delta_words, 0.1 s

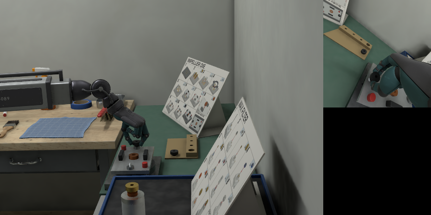R -118 582 1571, 0 100 2, 99 1 -17, 23, tips 14 30 121, 24 67 123, 7 67 123, -8 28 65, -17 31 57. Base. Camera 1573, -1 28 96, 100 4 0

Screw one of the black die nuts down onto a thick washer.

R right 1 away 2 tipnear 1 cw 28 close 15t504511497i499493499m499494498r500500499l501500500 B500500500
